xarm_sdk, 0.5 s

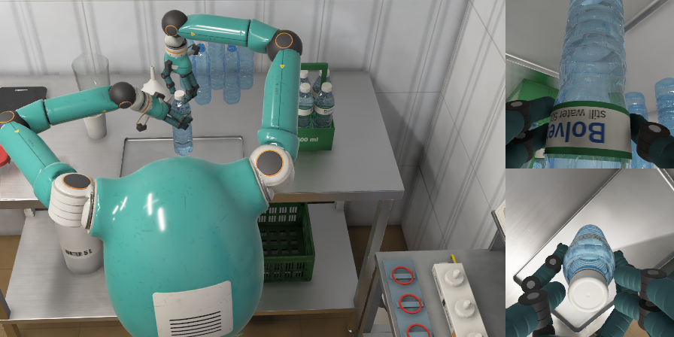R 446 -62 235, 1 0 -100, -76 -64 -1, 36, tips 0 -27 145, 12 26 146, -12 26 147. L 446 -59 150, 30 -67 -67, 91 43 -2, 50, tips 0 34 145, 12 -33 146, -12 -32 147. Base. Camera -1000 69 1384, 68 -17 -71, -21 -98 3
right.set_servo_cartesian([446.1, -62.0, 235.0, -179.6, -0.3, -49.8])
right.set_gripper_position(246)
right.move_thumb(0.0, -27.4, 145.4)
right.move_index(11.5, 26.2, 146.2)
right.move_middle(-11.5, 26.0, 146.5)
left.set_servo_cartesian([446.1, -58.8, 150.0, -178.5, 47.6, 116.3])
left.set_gripper_position(335)
left.move_thumb(0.0, 34.2, 145.3)
left.move_index(11.5, -32.9, 146.1)
left.move_middle(-11.5, -32.3, 146.5)
base.move(0.0, 0.0, 0.0)

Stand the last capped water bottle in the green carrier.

right.set_servo_cartesian([446.6, -59.9, 234.4, -179.6, -0.3, -50.7])
right.set_gripper_position(46)
right.move_thumb(0.0, 7.0, 129.6)
right.move_index(11.5, -1.1, 136.7)
right.move_middle(-11.5, -1.5, 136.5)
left.set_servo_cartesian([446.1, -58.7, 149.9, -178.4, 47.6, 116.3])
left.set_gripper_position(218)
left.move_thumb(0.0, -8.3, 126.7)
left.move_index(11.5, 1.9, 133.6)
left.move_middle(-11.5, 1.6, 133.3)
base.move(0.1, -0.1, 0.0)
